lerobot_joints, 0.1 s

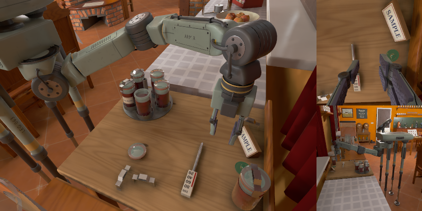R joints -41 110 87 74 -108 -99 59, 811 22 118, -1 0 -100, 100 -7 -1, 40. Torso joints 542. Base. Camera 802 -331 504, -34 67 -66, 91 40 -7
{"j1.pos": -41.3, "j2.pos": 109.5, "j3.pos": 86.8, "j4.pos": 74.2, "j5.pos": -108.5, "j6.pos": -98.7, "j7.pos": 59.0, "grip.pos": 33, "t1.pos": 541.6, "forward.pos": 0.0, "left.pos": 0.0, "turn_left.pos": 0.0}

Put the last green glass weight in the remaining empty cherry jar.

{"j1.pos": -34.6, "j2.pos": 106.0, "j3.pos": 90.6, "j4.pos": 65.2, "j5.pos": -105.1, "j6.pos": -96.2, "j7.pos": 60.1, "grip.pos": 33, "t1.pos": 541.4, "forward.pos": 0.0, "left.pos": 0.0, "turn_left.pos": 0.0}
